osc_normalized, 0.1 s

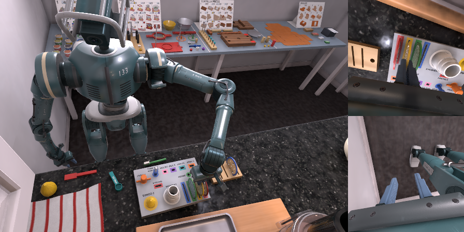R 3 -334 478, -8 26 -96, -21 94 28, 40. L 518 315 1019, -1 0 -100, 2 -100 0, 3. Base. Camera 801 24 1814, -62 26 -74, 27 96 12

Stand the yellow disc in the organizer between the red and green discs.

[0.000, 0.000, 0.000, 0.000, 0.000, 0.000, 0.27, 0.000, 0.000, -0.006, 0.000, 0.000, 0.000, 1.00, 0.000, 0.000, 0.000]
